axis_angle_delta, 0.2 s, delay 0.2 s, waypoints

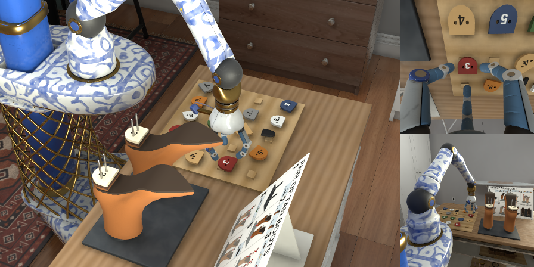R 548 -147 69, 0 0 -100, 55 83 0, 56, tips 0 -36 146, 31 18 146, -31 18 147. Base. Camera 882 -1193 1100, -27 70 -66, 94 35 -2

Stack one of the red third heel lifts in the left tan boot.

position: -0.1 0.0 -0.3; rotation: 0.12 -0.97 -0.23 0.1; gripper: 5.5; thumb: 0.0 0.2 0.0; index: 0.0 0.0 0.0; middle: 0.0 0.0 0.0
base: 0.1 0.0 0.0
